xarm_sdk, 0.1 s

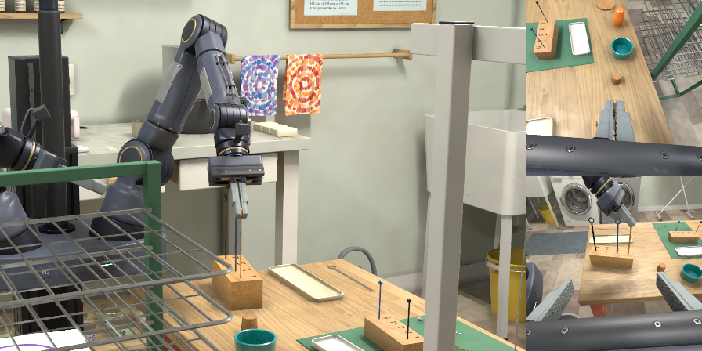R 435 -41 271, 5 89 -46, 100 -2 6, 110. L 509 246 203, 64 -18 -74, -26 -96 0, 2. Camera 2037 -489 622, -87 45 -20, 46 89 1
right.set_servo_cartesian([434.9, -40.6, 270.9, 172.0, -62.5, 95.8])
right.set_gripper_position(850)
left.set_servo_cartesian([509.1, 246.1, 202.5, -180.0, -41.9, -15.2])
left.set_gripper_position(14)

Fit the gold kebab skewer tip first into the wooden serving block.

right.set_servo_cartesian([434.8, -40.7, 271.0, 171.8, -62.5, 96.0])
left.set_servo_cartesian([509.2, 246.4, 211.6, -180.1, -42.0, -15.2])
left.set_gripper_position(2)
